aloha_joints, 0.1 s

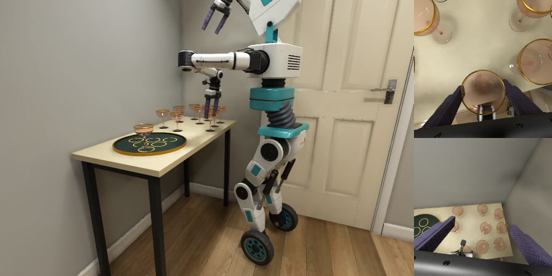R joints 145 -5 -81 52 -77 103 -122, 458 59 1384, 59 7 -80, 7 -100 -4, 128. L joints 93 42 -105 126 74 -79 95, 384 150 860, 17 3 -99, 15 -99 0, 88. Torso joints 348. Base. Camera -525 1229 1114, 63 -73 -28, -76 -66 0
[1.615, 0.729, -1.827, 2.199, 1.291, -1.384, 1.663, 0.69, 2.522, -0.083, -1.421, 0.900, -1.352, 1.796, -2.133, 1.00, 0.348, 0.000, 0.000, 0.000]

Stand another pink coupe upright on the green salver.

[1.641, 0.747, -1.806, 2.211, 1.328, -1.403, 1.646, 0.65, 2.523, -0.083, -1.421, 0.902, -1.352, 1.796, -2.132, 1.00, 0.348, 0.000, 0.000, 0.000]
